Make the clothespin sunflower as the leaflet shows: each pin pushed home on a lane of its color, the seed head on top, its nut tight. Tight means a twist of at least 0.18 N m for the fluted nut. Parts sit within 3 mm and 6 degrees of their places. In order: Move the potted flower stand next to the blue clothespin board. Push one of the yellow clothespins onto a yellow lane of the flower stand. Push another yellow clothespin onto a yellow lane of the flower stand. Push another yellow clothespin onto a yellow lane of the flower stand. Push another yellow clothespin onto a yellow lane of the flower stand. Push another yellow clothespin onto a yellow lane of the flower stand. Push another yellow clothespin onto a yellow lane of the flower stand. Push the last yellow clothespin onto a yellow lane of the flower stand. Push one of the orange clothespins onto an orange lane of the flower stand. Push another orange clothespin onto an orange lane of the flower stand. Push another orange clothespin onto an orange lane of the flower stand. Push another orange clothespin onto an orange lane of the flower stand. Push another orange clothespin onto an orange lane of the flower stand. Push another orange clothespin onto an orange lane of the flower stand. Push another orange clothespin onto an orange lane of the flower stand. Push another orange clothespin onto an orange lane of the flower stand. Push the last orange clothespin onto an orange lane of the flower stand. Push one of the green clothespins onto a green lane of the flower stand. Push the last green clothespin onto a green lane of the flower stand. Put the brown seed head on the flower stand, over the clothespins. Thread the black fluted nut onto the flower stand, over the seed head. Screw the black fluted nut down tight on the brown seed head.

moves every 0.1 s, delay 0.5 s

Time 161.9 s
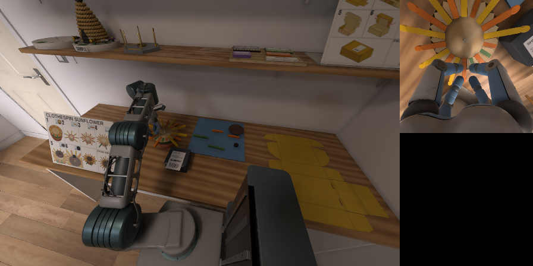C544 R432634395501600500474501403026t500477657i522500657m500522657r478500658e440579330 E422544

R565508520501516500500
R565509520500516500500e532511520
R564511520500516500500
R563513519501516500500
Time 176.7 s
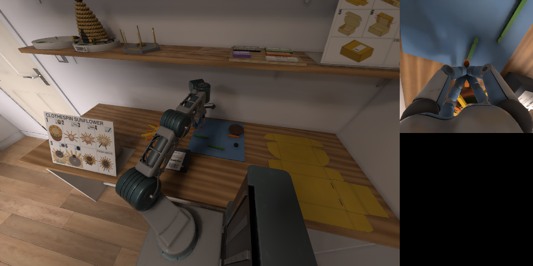C544 R492639414500600500437500422006t500490659i512500658m500515658r488500659e475584352 E422544

hold
hold
R498500500500499501500t500514492i483500490m500485491r518500489
R496500500501499501500t500513493i486500492m500487493r516500491
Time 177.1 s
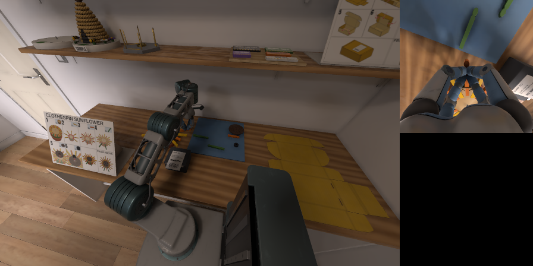C544 R477640410499600500441499419006t500490659i512500658m500515658r488500659e465583346 E422544

R494500499t500511494i487500493m500489494r514500492
R492500498t500511495i489500494m500490495r513500493
R490500498t500510495m500491496r512500494
R488500498i490500495m500492496r511500494
R486500498t500509495i491500495
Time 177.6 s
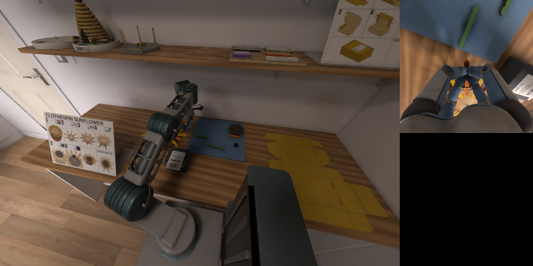C544 R477640410499600499441499419006t500490659i512500658m500515658r488500659e465583346 E422544

R486500498m500493496
R488500498t500509496r510500495
R491500498i492500496e493498495
R493500499m500493497
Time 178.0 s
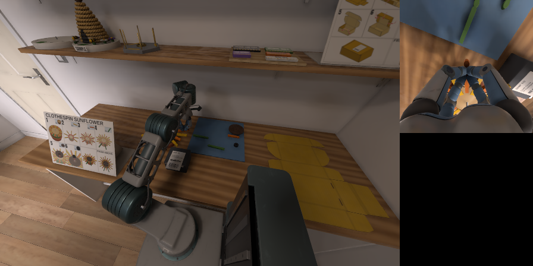C544 R474640409498600500442499419006t500490659i512500658m500515658r488500659e463583345 E422544

R495500499
Rt500508496
hold
R499500500
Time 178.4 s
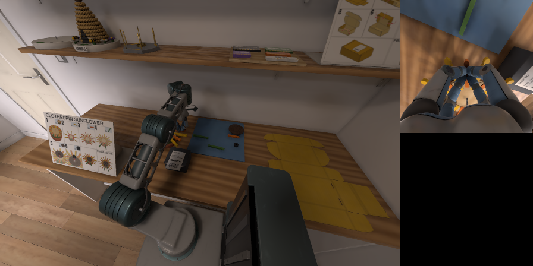C544 R468640408499600500442499419006t500490659i512500658m500515657r488500659e460583344 E422544

hold
Rm500494497r509500495
R499499500t500504497i496500497m500496498r506500496
R499498500t500497498i502500499m500500499r499500498
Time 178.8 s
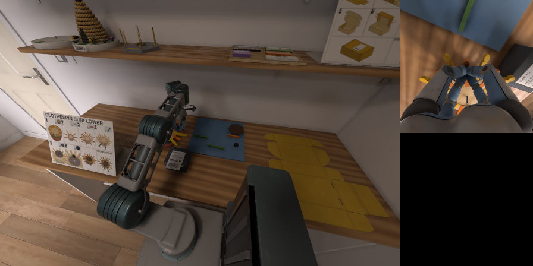C544 R466639408499600500442499419006t500490659i512500658m500515658r488500659e458582342 E422544

R500494500t500492498i506500499m500503500r494500499
R501489500500500499500t500492499i506500500m500504500r494500499
R506487501r495500500
R509488501m500502500
R508492501
hold
R500500500
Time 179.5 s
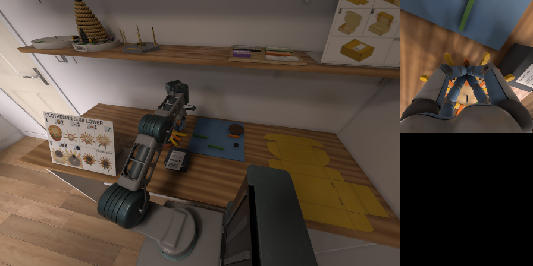C544 R466638408499600500442500419011t500486657i515500657m500516657r485500657e458580342 E422544

hold
hold
hold
hold
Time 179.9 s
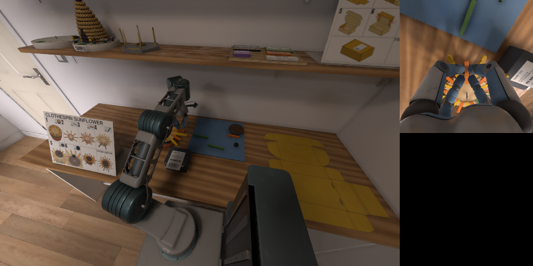C544 R469634408499600500442500419018t500482658i518500658m500519657r482500657e459577343 E422544

R502500502500501500500
R505501506500502501500
R509502510500502501500
R513503514500503502500
R517504517500504503500e511496512
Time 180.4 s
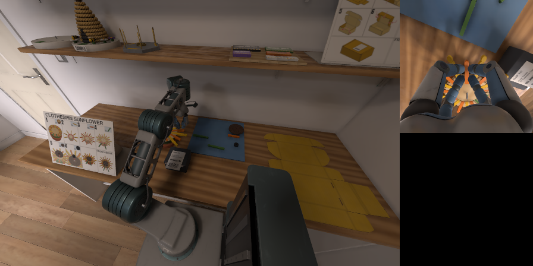C544 R469634408499600500442500419018t500482658i518500658m500519657r482500658e460577343 E422544

R523505519500505503500e514496513
R529505519501506502500e519497515
R536506520501507502500e523496515
R541507518501507502500e527493515
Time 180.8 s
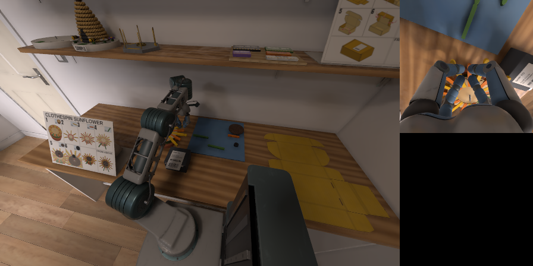C544 R472634412498600500440499420018t500482658i518500658m500519657r482500658e461577345 E422544

R546507516501508501500e529494513
R551508512501508500500e531494511
R555508507501508500500e535495508
R557509502501508499500e535494505
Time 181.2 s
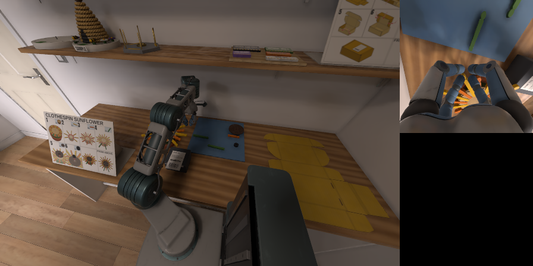C544 R483637420494600500433496425018t500482658i518500658m500519657r482500658e468575352 E422544

R557508498501507498500e534493501
R555508493500506498500e534493497
R552508488500506497500e530494497
R548507486500506497500e527494494
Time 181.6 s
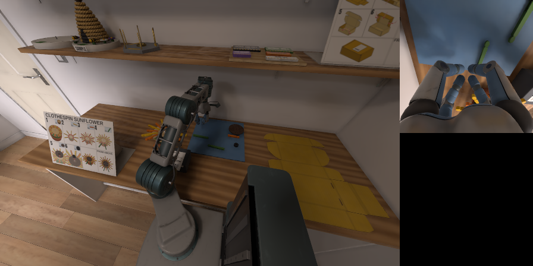C544 R503641426493600501425495434018t500482658i518500658m500519657r482500658e481572358 E422544

R541505484499505497500e525495493
R536504485499504497500e521496493
R528503487499503498500e516497494
R518503490499502498500e511497496
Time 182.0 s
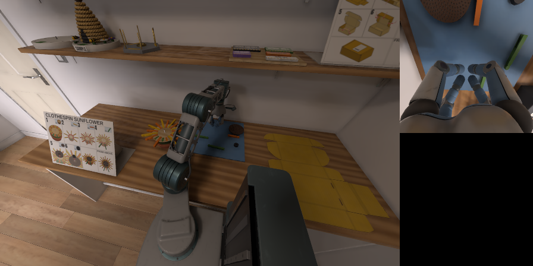C544 R527645424495600502419497442018t500482658i518500658m500519657r482500658e497570359 E422544

R511502494e506498497
R504501497e502500499
hold
hold
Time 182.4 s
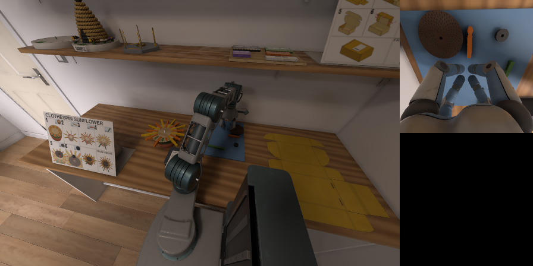C544 R545647417499600501415499448018t500482658i518500658m500519657r482500658e508568357 E422544

R500499500
R500500500
R500507500
R500515500500501500500
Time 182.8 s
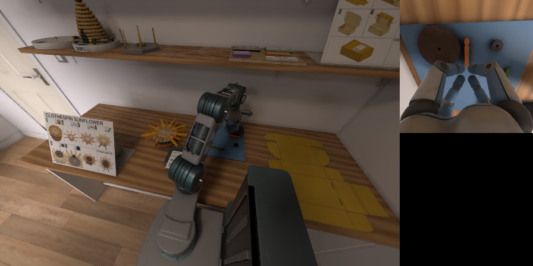C544 R549648415500600500414500449018t500482658i518500658m500519657r482500658e511567355 E422544

R500519500
R499518500
R499514500
R500510500
R500507500
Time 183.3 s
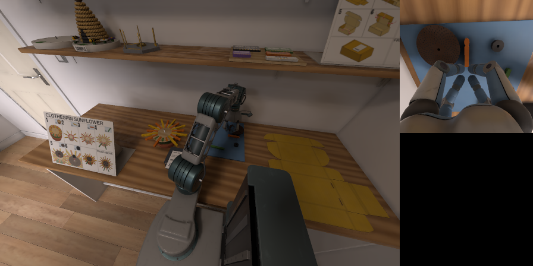C544 R549650415500600500414500449018t500482658i518500658m500519657r482500658e511568356 E422544

hold
R500501500
hold
hold
